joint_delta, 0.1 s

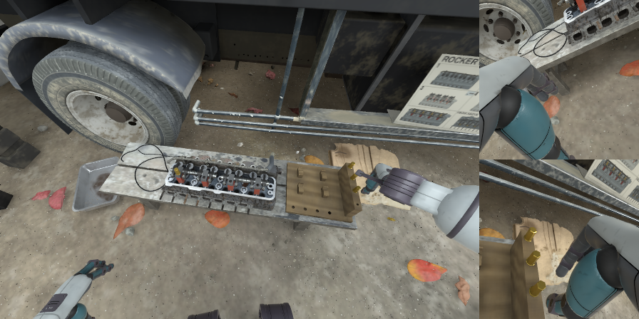R joints 15 73 -12 118 14 -68 96, 539 -556 519, 3 -6 -100, 69 -72 6, 16, tips 21 33 153, 23 83 154, 9 55 92. L joints -28 31 25 135 30 -37 10, 282 423 493, 0 0 -100, -100 0 0, 119, tips 21 13 152, 30 -130 154, 6 -130 154. Torso joints 255. Base. Head -6 55. Camera 257 -7 1191, 57 -6 -82, -10 -100 0

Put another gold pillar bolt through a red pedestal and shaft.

R512485490491492500491498t500502500i500498500m500500500 L500500500500500499500500 B500500500
